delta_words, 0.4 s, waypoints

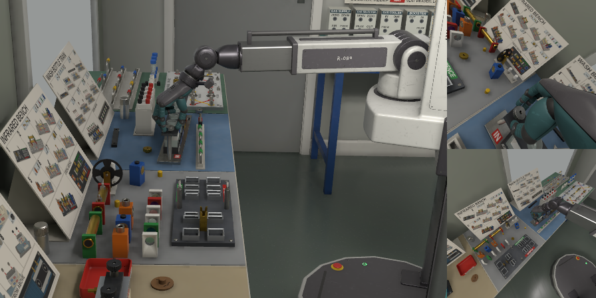R -134 730 1936, 1 100 2, -94 1 -34, 29, tips 15 25 122, 23 69 123, 6 69 123, -9 31 78, -19 32 70. Base. Camera 849, 1 38 92, 100 -3 0

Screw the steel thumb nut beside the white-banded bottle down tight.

R left 1 up 2 away 1 tipnear 1 ccw 49 close 12t500505500i500492499m500494500r500500500l501499500 B500500500
